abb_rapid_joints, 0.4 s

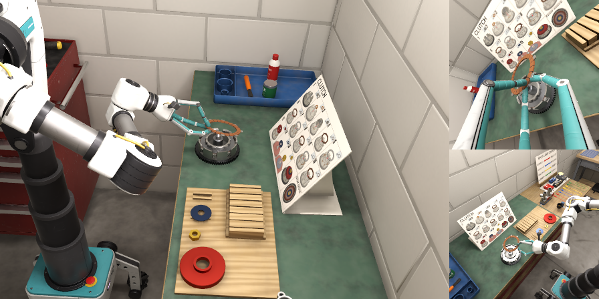R joints 61 10 -113 114 -7 -92 -89, 505 177 149, 83 23 -51, -43 -33 -84, 11, tips 0 1 195, 14 10 200, -14 11 200. Torso joints 499. Base. Camera 531 -932 977, 2 77 -64, 100 2 7
MoveAbsJ [60.8,9.8,-112.7,113.9,-6.8,-91.5,-88.6], vmax, fine, tool0;
g_MoveTo 11.0;
Set_thumb [0.0,1.2,195.0];
Set_index [14.0,10.2,200.3];
Set_middle [-13.6,10.5,199.9];
Set_torso [499.3];
Set_base [0.0,0.0,0.0];

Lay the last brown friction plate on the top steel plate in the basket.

MoveAbsJ [54.0,4.7,-112.5,105.5,-14.3,-91.2,-77.6], vmax, fine, tool0;
g_MoveTo 17.6;
Set_thumb [0.0,20.9,185.1];
Set_index [10.2,-7.7,196.3];
Set_middle [-9.8,-7.4,195.9];
Set_base [0.0,-0.2,0.0];
